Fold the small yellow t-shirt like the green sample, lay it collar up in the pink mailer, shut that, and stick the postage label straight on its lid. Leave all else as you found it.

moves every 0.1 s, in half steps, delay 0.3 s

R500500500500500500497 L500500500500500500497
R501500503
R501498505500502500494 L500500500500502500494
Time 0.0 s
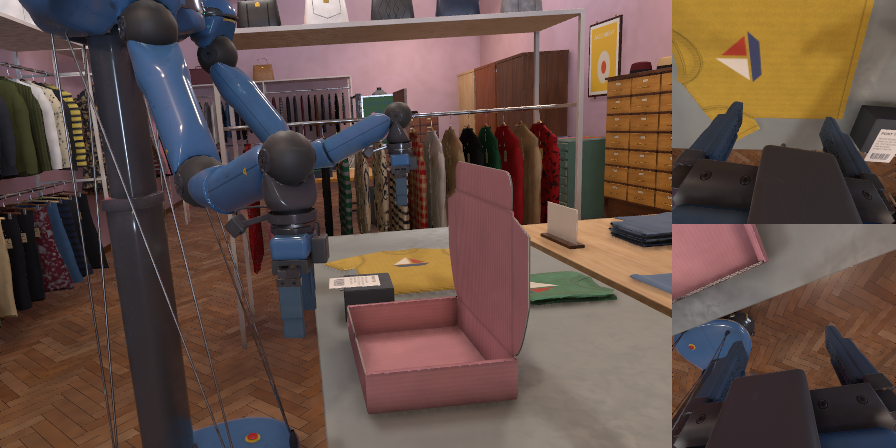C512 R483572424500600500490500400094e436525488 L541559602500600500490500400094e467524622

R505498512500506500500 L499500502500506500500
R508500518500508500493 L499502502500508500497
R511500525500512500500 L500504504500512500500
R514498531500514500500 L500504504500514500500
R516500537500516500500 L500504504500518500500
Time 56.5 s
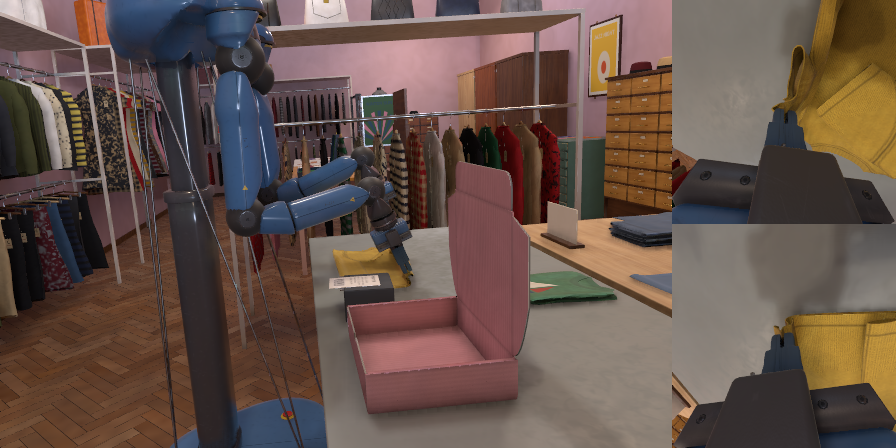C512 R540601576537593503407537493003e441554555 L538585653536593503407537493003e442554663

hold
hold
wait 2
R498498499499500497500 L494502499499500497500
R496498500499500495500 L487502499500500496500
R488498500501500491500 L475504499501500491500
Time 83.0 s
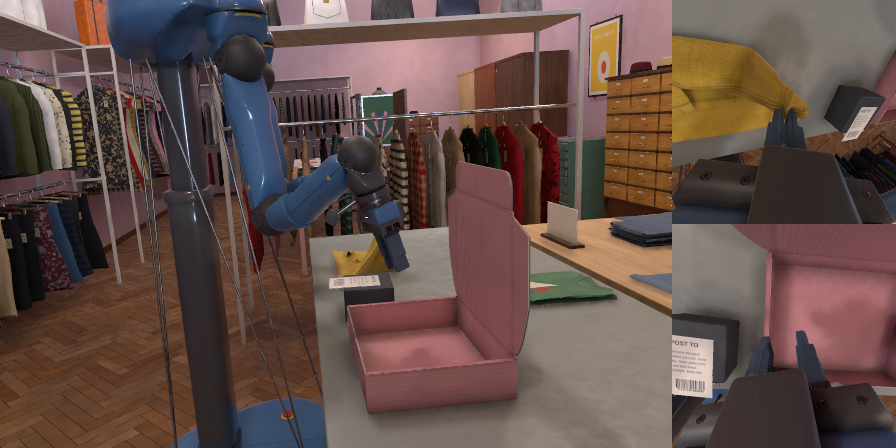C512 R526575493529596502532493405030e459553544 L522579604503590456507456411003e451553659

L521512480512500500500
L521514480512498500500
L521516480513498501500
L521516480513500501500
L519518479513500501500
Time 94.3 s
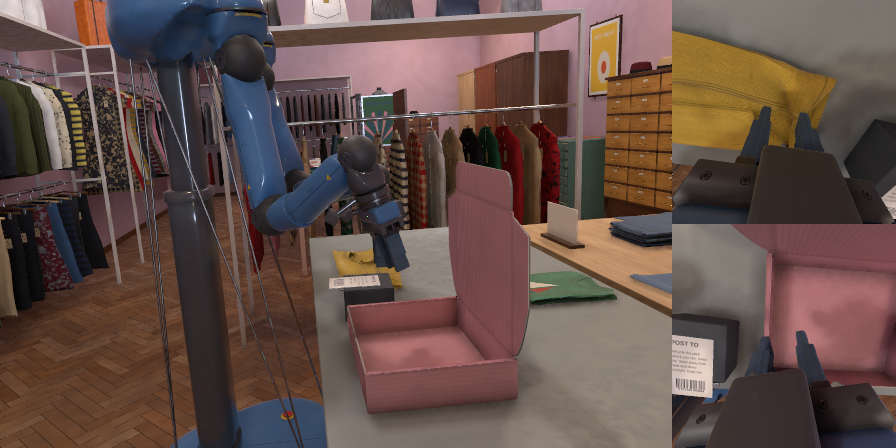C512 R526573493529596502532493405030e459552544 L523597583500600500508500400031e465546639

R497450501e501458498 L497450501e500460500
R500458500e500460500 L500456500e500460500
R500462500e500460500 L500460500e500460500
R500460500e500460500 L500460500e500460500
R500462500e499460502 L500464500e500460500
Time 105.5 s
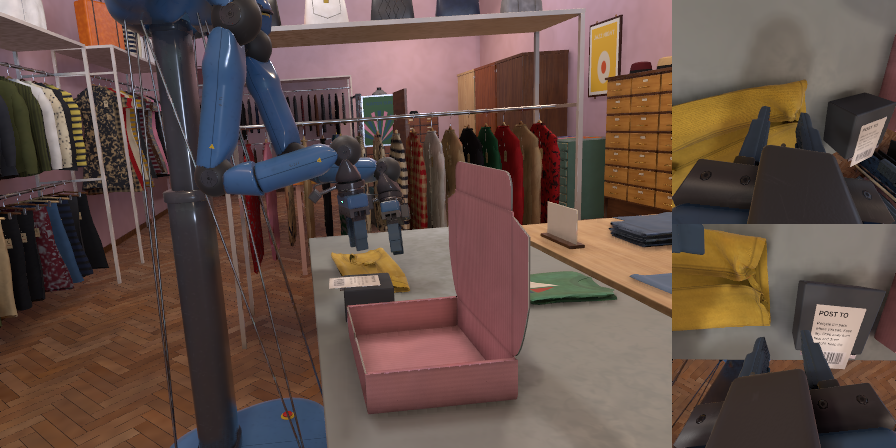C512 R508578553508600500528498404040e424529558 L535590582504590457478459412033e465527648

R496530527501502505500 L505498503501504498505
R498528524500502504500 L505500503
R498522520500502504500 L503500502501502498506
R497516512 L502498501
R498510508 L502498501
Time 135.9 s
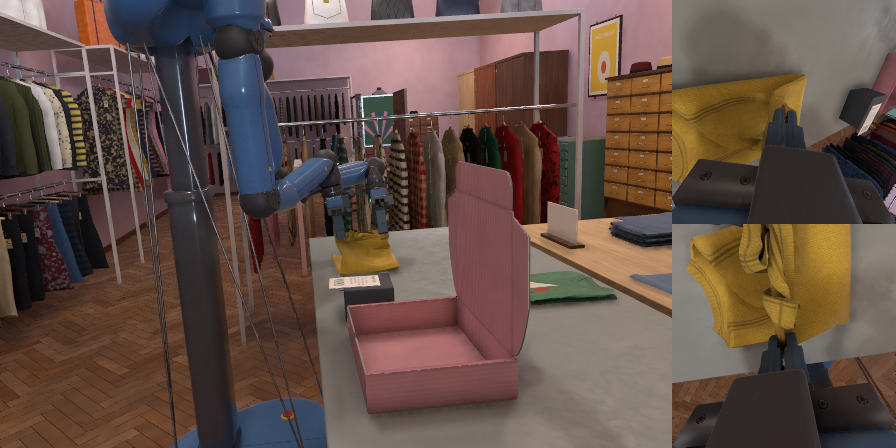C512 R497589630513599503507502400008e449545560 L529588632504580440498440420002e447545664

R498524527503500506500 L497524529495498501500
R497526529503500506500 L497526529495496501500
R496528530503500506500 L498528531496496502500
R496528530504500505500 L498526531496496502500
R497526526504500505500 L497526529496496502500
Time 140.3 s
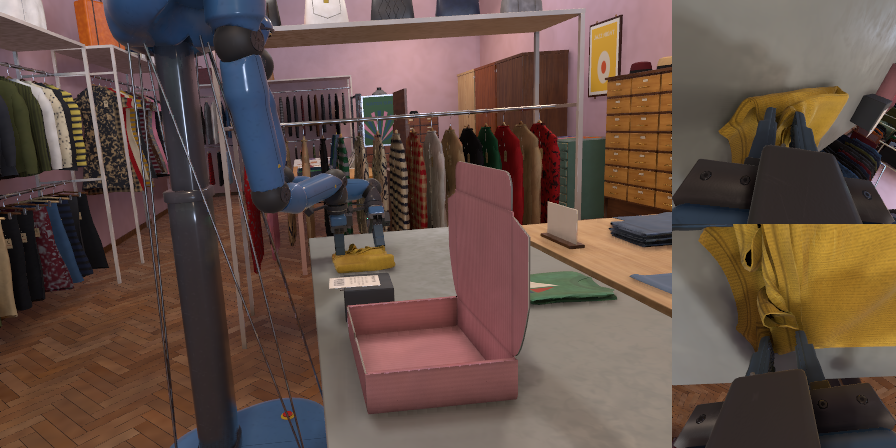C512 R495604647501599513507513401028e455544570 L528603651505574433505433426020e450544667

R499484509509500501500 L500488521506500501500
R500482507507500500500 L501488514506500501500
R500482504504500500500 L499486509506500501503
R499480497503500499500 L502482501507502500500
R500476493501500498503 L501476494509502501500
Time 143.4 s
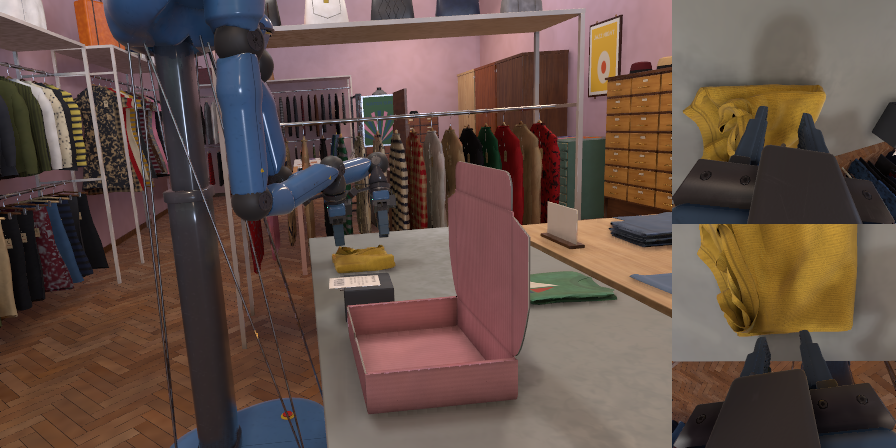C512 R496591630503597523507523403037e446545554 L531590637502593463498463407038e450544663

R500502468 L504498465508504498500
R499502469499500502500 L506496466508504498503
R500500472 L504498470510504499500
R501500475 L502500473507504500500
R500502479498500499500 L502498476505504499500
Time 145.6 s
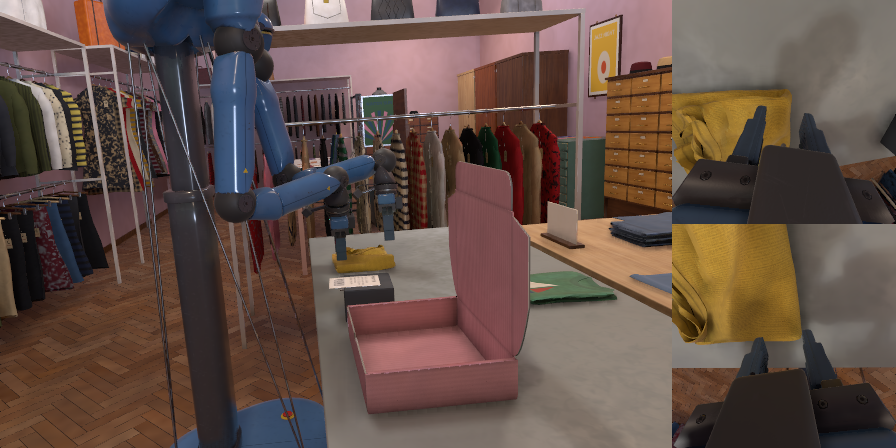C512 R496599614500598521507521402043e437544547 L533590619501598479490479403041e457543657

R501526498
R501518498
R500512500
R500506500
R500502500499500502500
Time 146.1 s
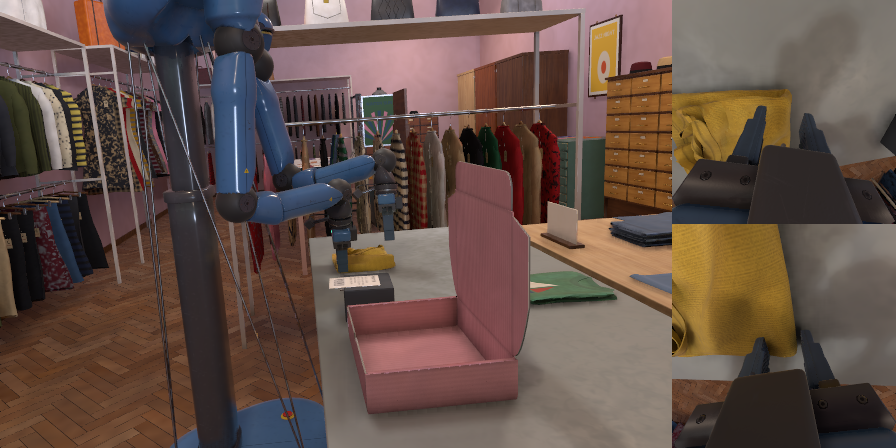C512 R497607613499598521507521402040e438544548 L533590619501598479490479403041e457543657

hold
hold
hold
hold
R500502500
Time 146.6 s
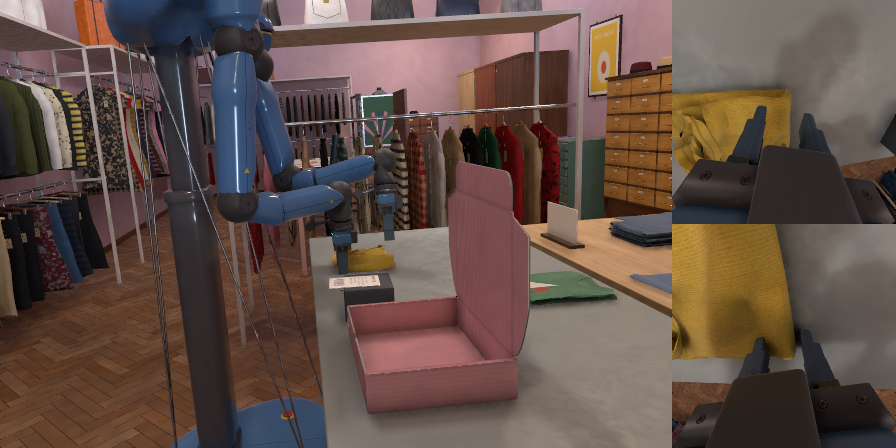C512 R497608613498598520507520402040e438544548 L533590619501598479490479403041e457543657

R500506500
R499506502
R499504502
R500504500
R500504500
R500506500
hold
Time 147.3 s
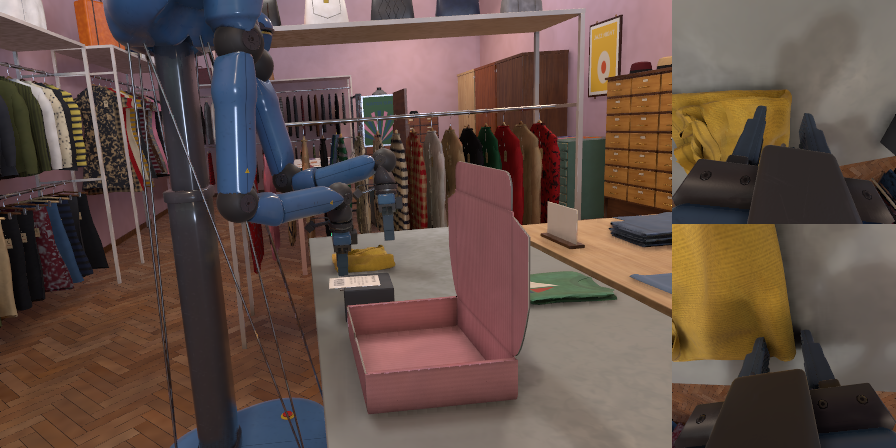C512 R497609613498598520507520402040e438544549 L533590619501598479490479403041e457543657

hold
hold
R500506500502500501494
hold
hold
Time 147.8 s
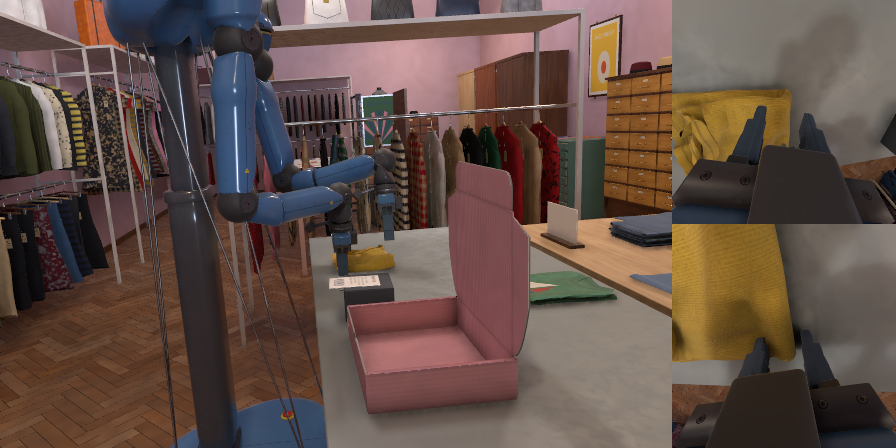C512 R497609613498598520507520402040e438544549 L533590619501598479490479403041e457543657

R501504503
R501504503500498500494
hold
R498504499500500500500
hold
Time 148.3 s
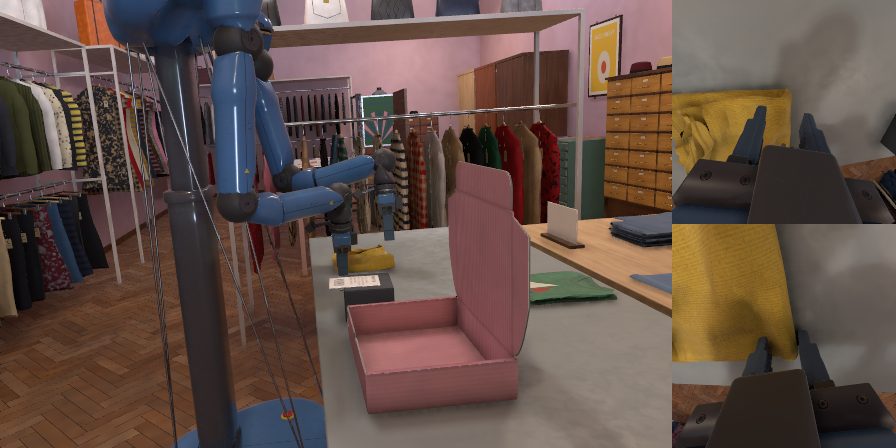C512 R497610613498598520507521402035e438544549 L533590619501598479490479403041e457543657

R498506499500500500494
hold
R499506497499500502494
hold
R499506497497500501490
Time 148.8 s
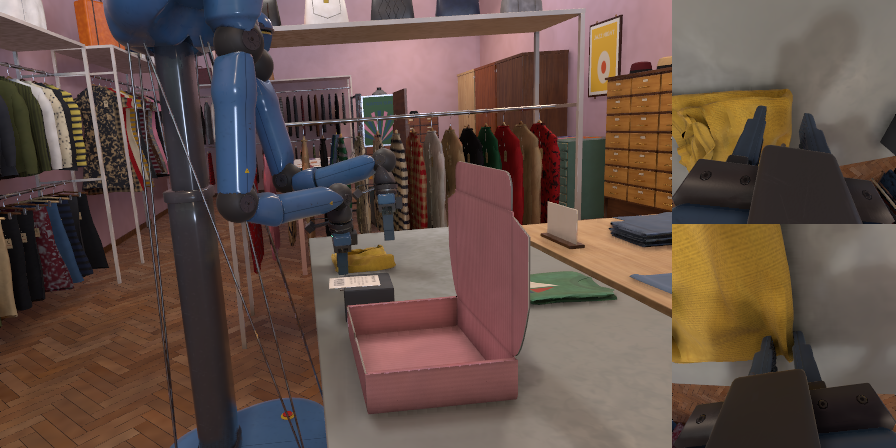C512 R497610614499598521508521403023e438544548 L533590619501598479490479403041e457543657

R499506497497500501490
R499508497499500502494
R498508499499500502494
R498506499497500501494
R499506497
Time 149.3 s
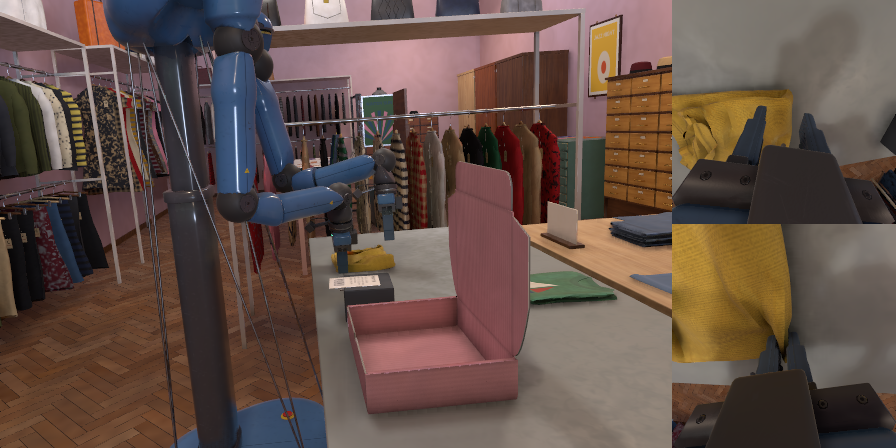C512 R497609614498598521507521403012e438544549 L533590619501598479490479403041e457543657

hold
hold
hold
R499506497500500500495
hold
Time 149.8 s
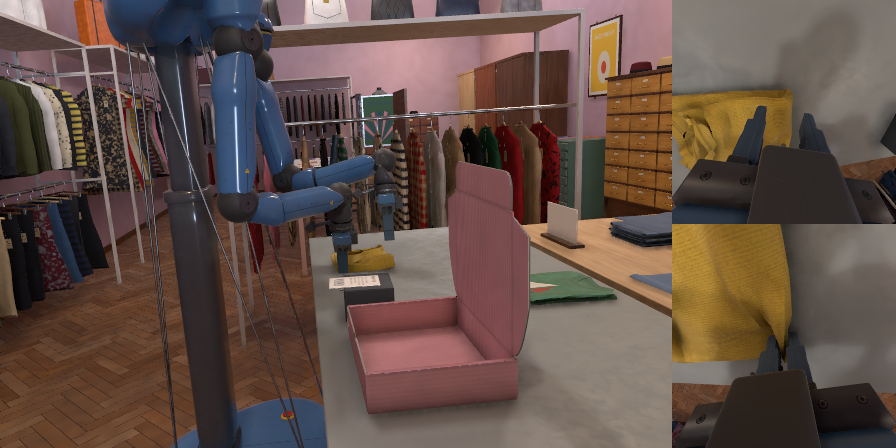C512 R497609614498598521507521403012e438544549 L533590619501598479490479403041e457543657

hold
R499506497
hold
hold
hold
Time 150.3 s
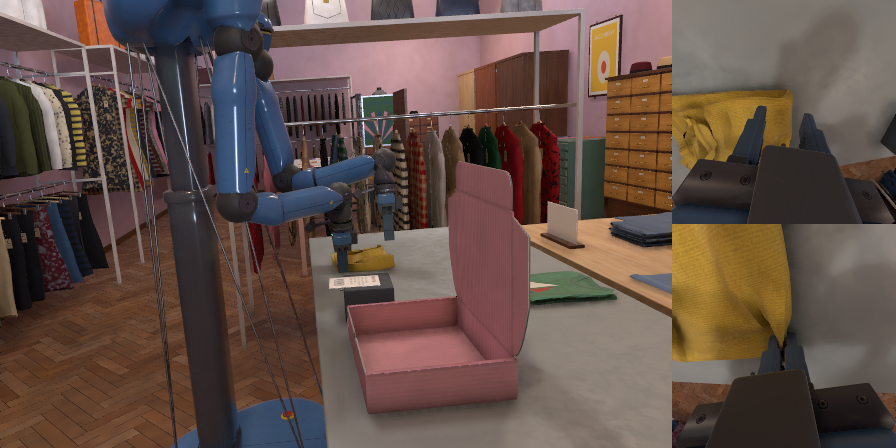C512 R497609614498598522507522403009e438544548 L533590619501598479490479403041e457543657

R498506496498502499500 L501500498502498501500
R498506496498502496500 L500502496504498500500
R498506496498502492500 L500506496507498500500
R498506496498502487500 L500508496512498500500
R498504496499504486500 L500508493513496501500
R499502497500504484500 L499512490515494502500
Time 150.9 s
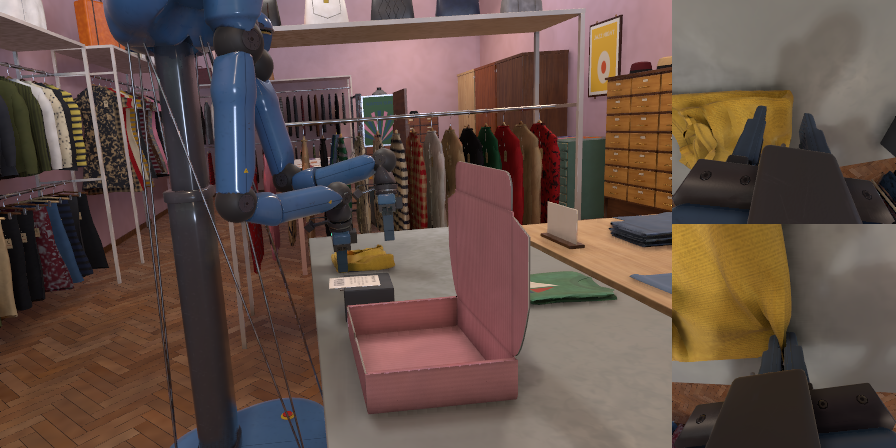C512 R497609614500598521507521403008e438544548 L533590619501598481491481402041e458543657

R499502497498504483500 L499514490518494501500
R499502497499504481500 L501514491518496501500
R499502497500504484500 L501514491518496501500
R499500497501504487500 L500514493518494501500
R501500498500504488500 L500514493516494500500
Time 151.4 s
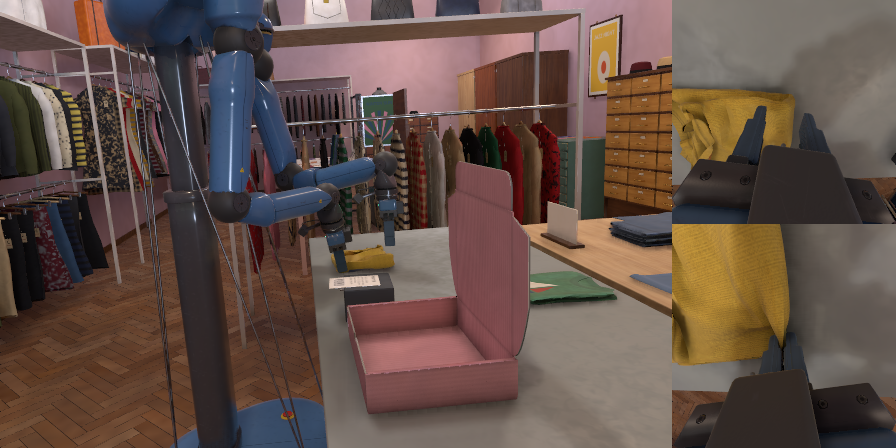C512 R497608614517596521507520402007e434543541 L533593616501600496495496400041e461542653

R500502500500502493500 L499516495513496501500
R500502500 L499514495511496502500
L499514497509496501500
L498516499506498501500
L500518500504500500500
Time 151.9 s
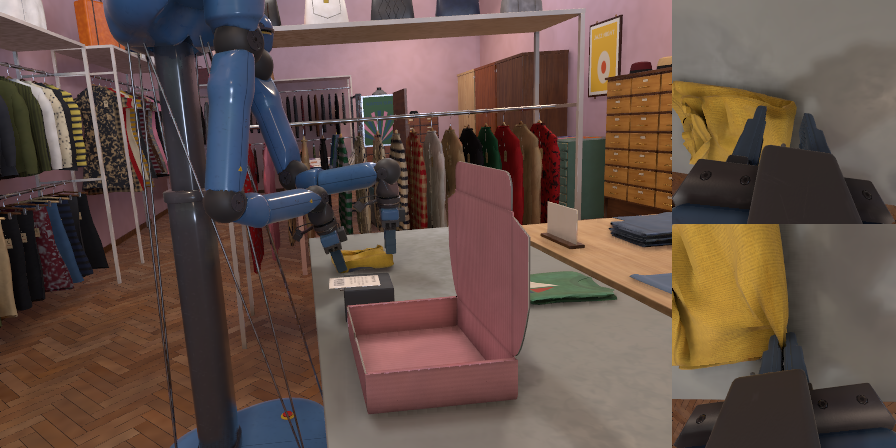C512 R497608614527594521507520402007e433542538 L533597615500600510499510400041e464540649

L500518500504500500500
L497520501504498500500
L499520502
L498520503503500499500
L498518503503500499500
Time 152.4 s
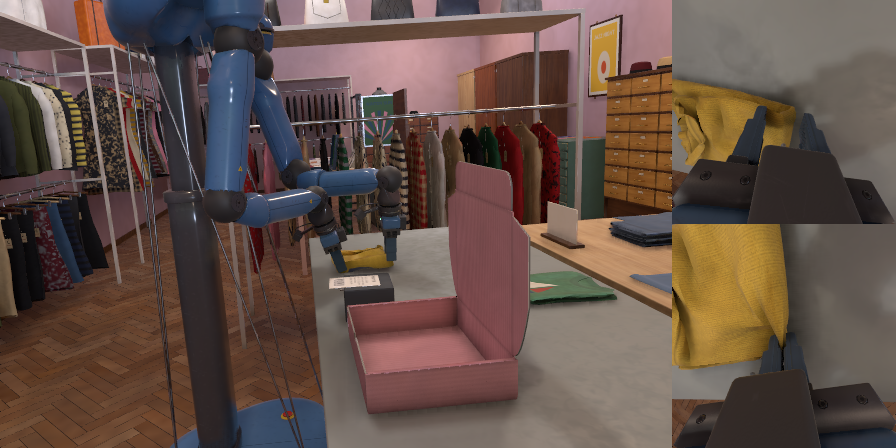C512 R497608614527594521507520402007e433542538 L532602614499599516501516401041e465539647

L499516502
L500512500502498501500
L500508500
L500504500500500500500
hold
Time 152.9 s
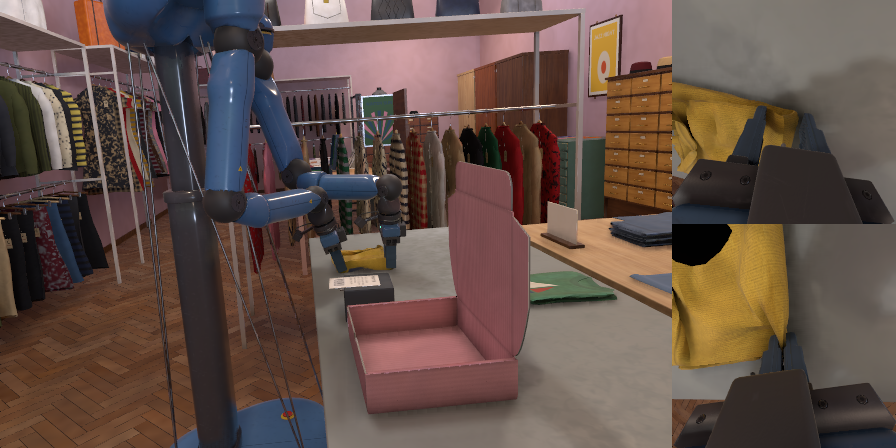C512 R497608614527594521507520402007e433542538 L532607615499598519502519402041e466539647

hold
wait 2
L500502500
L500504500
L500504500
hold
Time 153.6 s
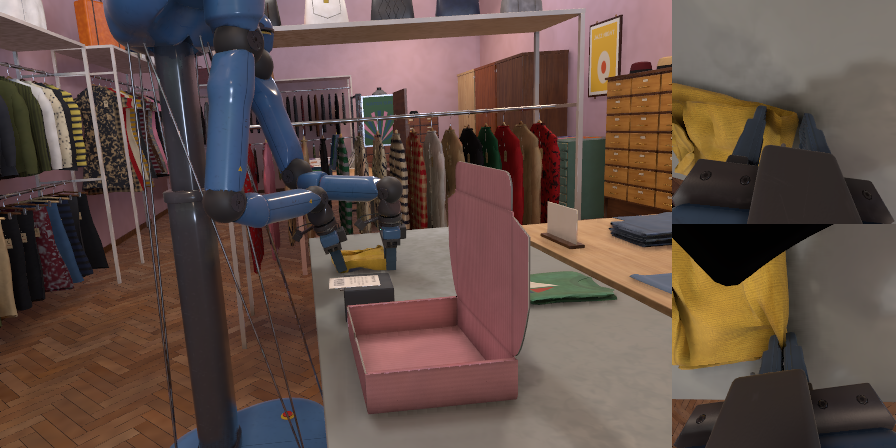C512 R497608613527594521507520402007e433542538 L532608615498598519502519402041e466539646

L501502503
L501504503
L500504500
L500504500
L500504500
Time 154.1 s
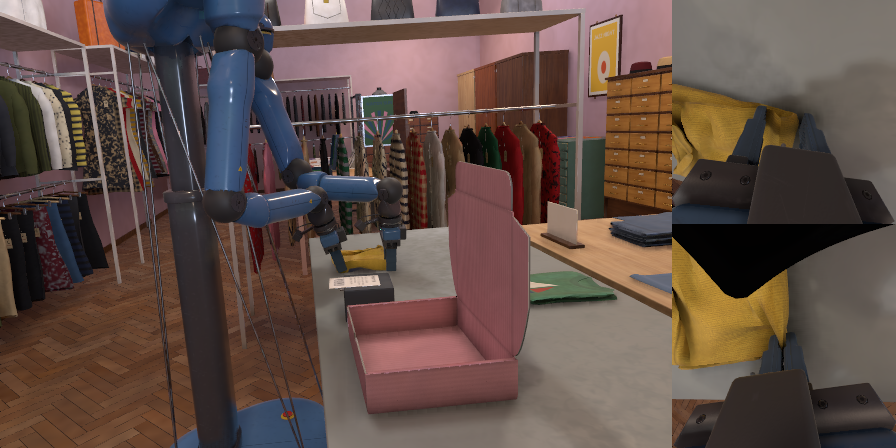C512 R497608613527594521507520402007e433542538 L532609615498598519502519402041e466539646

hold
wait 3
L500502500500500500492
hold
hold
hold
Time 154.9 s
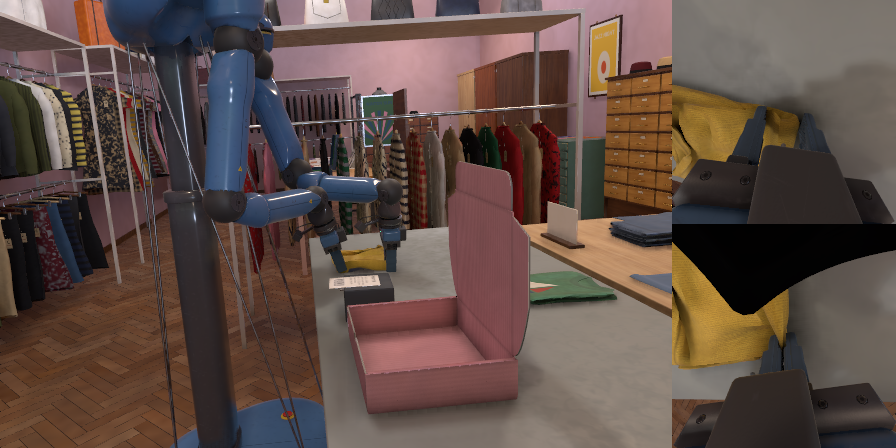C512 R497608613527594521507520402007e433542538 L532609615498598519502519402041e466539646

L500504500500500500494
hold
L500504500
hold
L500504500498500499494
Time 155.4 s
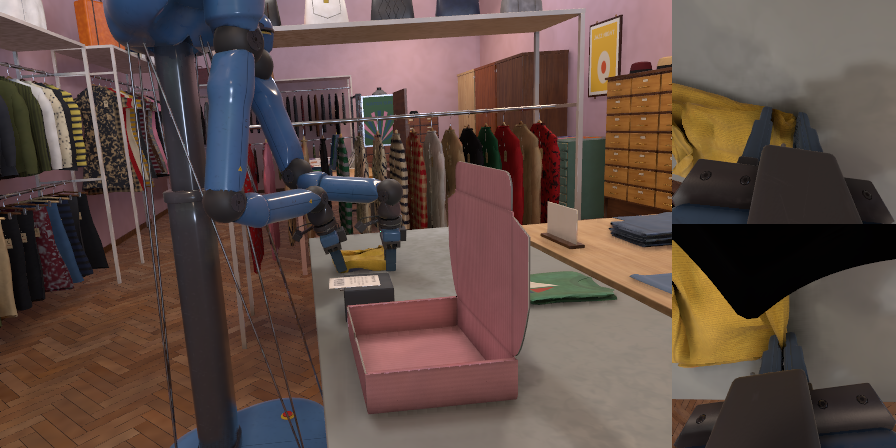C512 R497608613527594521507520402007e433542538 L532610615498598520502520402029e466539646

hold
L500506500500500500493
hold
L500506500497500501491
L500506500497500501491
L500506500500500500494
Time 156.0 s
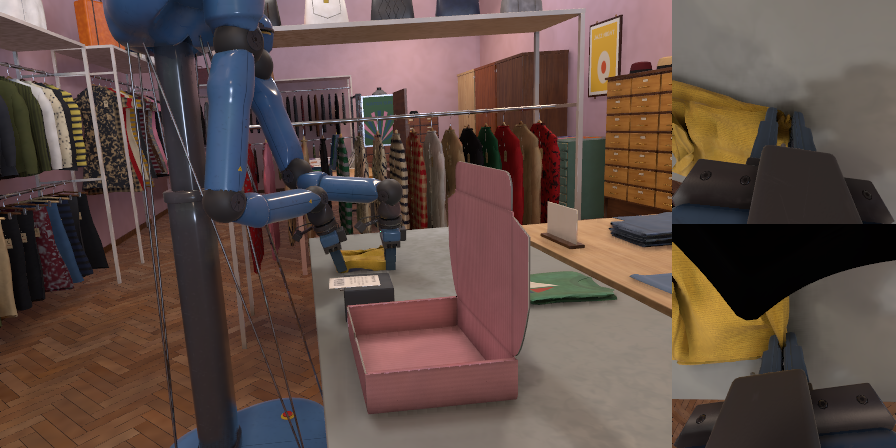C512 R497608614527594521507520402007e433542538 L532610616498598520502520402018e466539646

L500506500500500500494
hold
hold
L500506500
hold
hold
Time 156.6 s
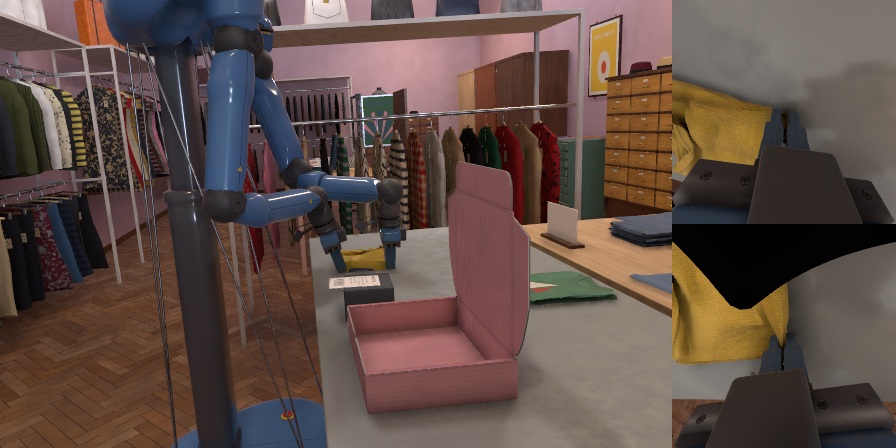C512 R497608613527594521507520402007e433542538 L532609615498598520502520402008e467539646

hold
R500498500 L500502500497500498500
R500492500498500499500 L502496501495500497500
R502486501 L502490501492500498500
R502480501498500499500 L502482501489500498500
R503474502498500496500 L502474504488500497500
R503470502498500496500 L502468504484500495500
R501466503497500498500 L502466504484500495500
R501464503497500498500 L503464502484500495500
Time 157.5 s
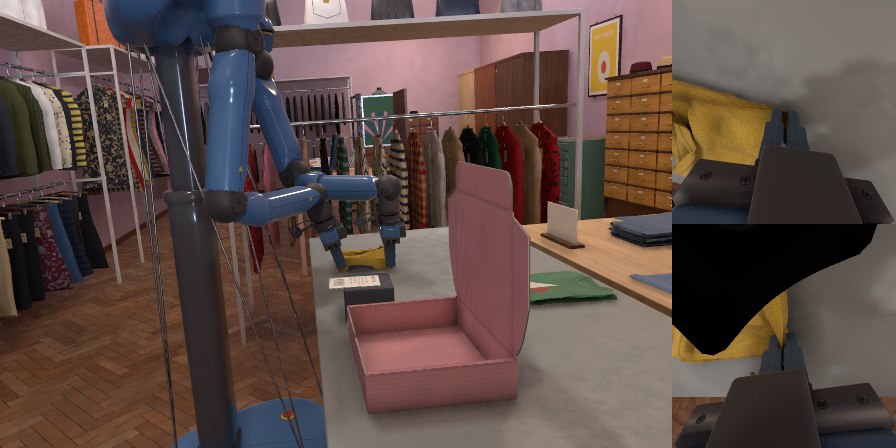C512 R497605614527594520507519402007e433542538 L532607616499599514503514401008e464540648

R503466502497502498500 L502464501482498494500
R503466502497502498500 L503466502482498494500
R503468502497500498500 L503468502486500496500
R504470500498500496500 L504468500486500496500
R504472500498500496500 L504472500486500496500
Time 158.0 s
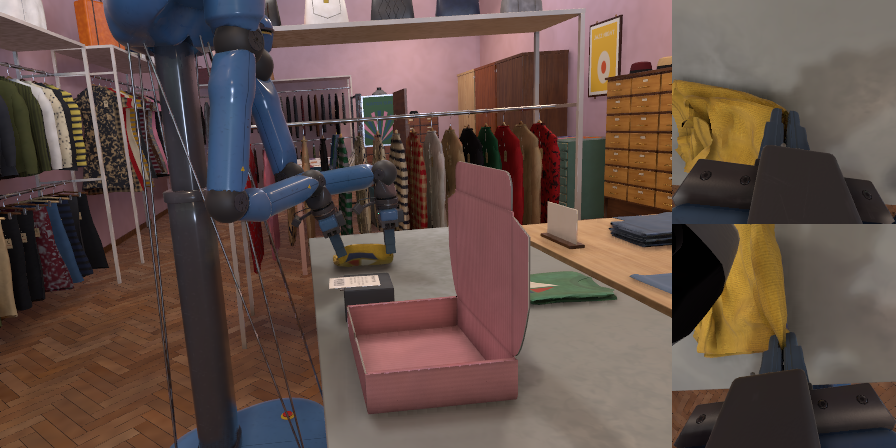C512 R497596614530594517507516401007e435542538 L533597616504600499503499400008e459542654

R504472498 L504474500488498497500
R506472497499500497500 L506472497489498498500
R509474496 L509472496489498496500
R509474496499500497500 L512474495489498496500
R510474494498502496500 L510474494488498497500
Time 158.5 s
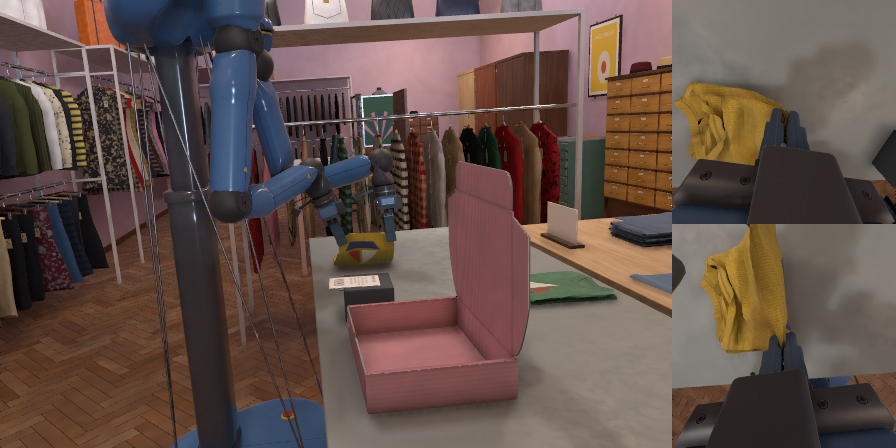C512 R499588614532593515507513401007e436543539 L534589617508599486504485401008e457543656

R511474493498502496500 L511472493489498496500
R512474491499500497500 L513474494489498496500
R515474490499500497500 L514474492489498496500
R515476490499500497500 L515474490490498497500
R515476490499500497500 L515474490489498498500
